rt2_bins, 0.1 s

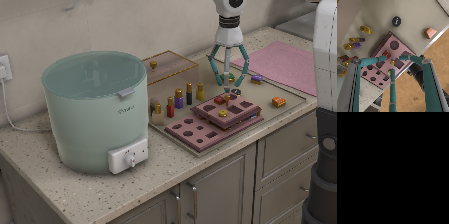R 424 -112 124, 0 -1 -100, -100 0 0, 44, tips 0 -28 199, 25 14 199, -24 14 199. Base. Camera -387 1062 879, 58 -63 -51, -75 -66 -4

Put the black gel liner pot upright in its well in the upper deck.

0 134 112 125 128 128 140 191 128 128 128 128 128 128 128 128 128 128 128 128
